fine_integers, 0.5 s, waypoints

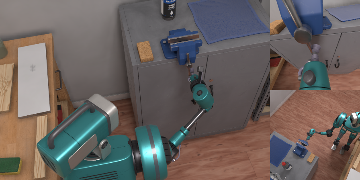R 520 -455 896, 99 0 -17, 2 -99 12, 40. Camera -401 -102 2069, 59 -6 -80, -18 -98 -6
52029,-45466,89602,23386,1425,19692,4000

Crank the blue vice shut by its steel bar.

52328,-39191,97118,23430,1472,19697,4000
